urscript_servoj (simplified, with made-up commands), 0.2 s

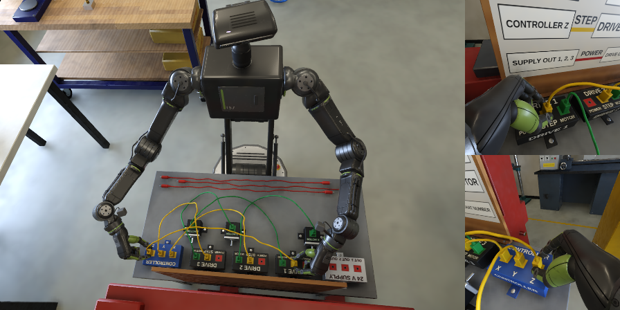R joints 41 32 0 55 73 -70 -12, 615 -337 61, 3 66 -75, 100 4 8, 4, tips 20 34 124, 19 61 126, 7 45 62, -10 43 56, -22 42 50. L joints 43 39 -37 71 84 -47 14, 620 216 58, 2 -67 -74, -100 2 -4, 5, tips 18 -33 124, 16 -60 125, 7 -46 63, -10 -43 56, -22 -42 51. Torso joints 455. Base. Camera 756 77 1137, -46 -10 -88, -8 99 -8
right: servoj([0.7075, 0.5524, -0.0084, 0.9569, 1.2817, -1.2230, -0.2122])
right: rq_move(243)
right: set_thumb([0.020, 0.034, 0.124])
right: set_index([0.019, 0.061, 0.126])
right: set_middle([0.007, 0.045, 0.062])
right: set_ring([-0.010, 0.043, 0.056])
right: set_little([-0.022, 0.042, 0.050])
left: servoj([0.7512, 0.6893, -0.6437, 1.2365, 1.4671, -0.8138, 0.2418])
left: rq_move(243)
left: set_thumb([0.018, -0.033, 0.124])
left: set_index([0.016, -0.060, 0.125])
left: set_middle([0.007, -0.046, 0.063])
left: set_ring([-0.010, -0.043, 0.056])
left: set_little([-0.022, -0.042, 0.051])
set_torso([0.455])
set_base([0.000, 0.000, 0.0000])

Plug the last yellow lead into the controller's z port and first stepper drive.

right: servoj([0.7042, 0.5419, -0.0133, 0.9212, 1.2766, -1.2128, -0.2421])
right: rq_move(255)
right: set_thumb([0.019, 0.067, 0.108])
right: set_index([0.022, 0.027, 0.108])
right: set_little([-0.021, 0.042, 0.051])
left: servoj([0.7379, 0.6741, -0.6488, 1.2060, 1.4675, -0.8076, 0.2142])
left: rq_move(255)
left: set_thumb([0.020, -0.067, 0.107])
left: set_index([0.023, -0.025, 0.106])
set_base([0.000, 0.000, 0.0002])
